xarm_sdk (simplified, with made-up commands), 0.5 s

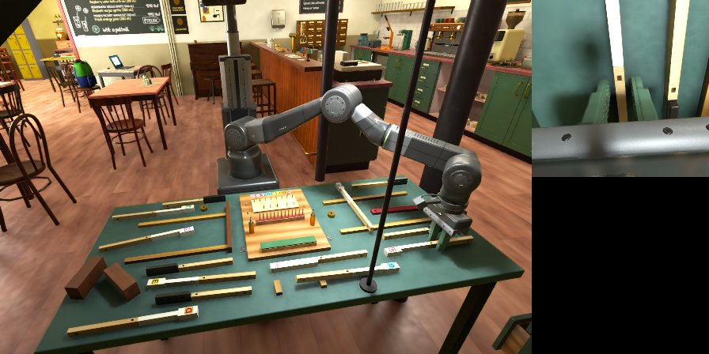R 623 489 764, -1 -1 -100, -100 0 1, 24. Base. Camera 1131 -67 1323, -86 13 -49, 16 99 -3
arm.set_servo_cartesian([623.0, 488.9, 764.3, 179.6, -0.3, -89.8])
arm.set_gripper_position(186)
base.move(0.0, 0.0, 0.0)

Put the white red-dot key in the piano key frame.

arm.set_servo_cartesian([622.9, 488.6, 764.0, 180.1, -0.3, -89.8])
arm.set_gripper_position(1)
